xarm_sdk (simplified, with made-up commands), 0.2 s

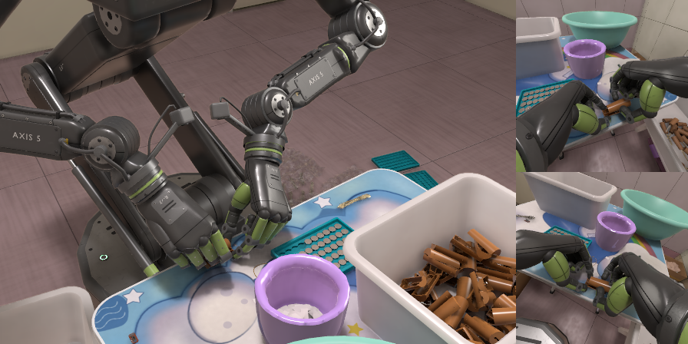R 338 -204 21, 7 37 -93, 99 -13 2, 7, tips 18 30 106, 18 61 108, 6 43 70, -10 41 62, -21 40 56. L 342 -171 14, -13 -59 -80, -98 22 0, 6, tips 16 -32 124, 16 -61 125, 7 -44 69, -10 -41 61, -21 -40 55. Camera 827 -602 624, -57 57 -59, 71 71 0
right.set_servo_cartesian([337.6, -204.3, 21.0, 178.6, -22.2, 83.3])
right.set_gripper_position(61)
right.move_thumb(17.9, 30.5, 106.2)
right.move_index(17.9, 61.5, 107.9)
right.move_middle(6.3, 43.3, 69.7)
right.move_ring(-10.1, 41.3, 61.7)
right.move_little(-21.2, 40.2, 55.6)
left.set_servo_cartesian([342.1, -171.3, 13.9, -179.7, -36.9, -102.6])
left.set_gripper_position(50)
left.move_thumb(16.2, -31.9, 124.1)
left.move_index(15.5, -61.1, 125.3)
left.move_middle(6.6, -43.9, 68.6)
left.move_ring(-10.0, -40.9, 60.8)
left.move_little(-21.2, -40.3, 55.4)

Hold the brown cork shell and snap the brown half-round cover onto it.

right.set_servo_cartesian([338.4, -197.5, 17.1, 178.6, -22.2, 83.3])
right.set_gripper_position(41)
right.move_thumb(17.7, 31.6, 105.3)
right.move_index(18.2, 59.1, 106.8)
right.move_middle(6.2, 43.3, 69.6)
right.move_ring(-10.2, 41.4, 62.4)
right.move_little(-20.7, 40.3, 55.4)
left.set_servo_cartesian([341.9, -170.8, 12.6, -179.8, -36.8, -102.5])
left.set_gripper_position(0)
left.move_thumb(15.5, -35.2, 123.3)
left.move_index(16.5, -56.7, 124.3)
left.move_middle(6.4, -44.1, 67.9)
left.move_ring(-10.1, -40.9, 60.7)
left.move_little(-20.7, -40.4, 55.6)
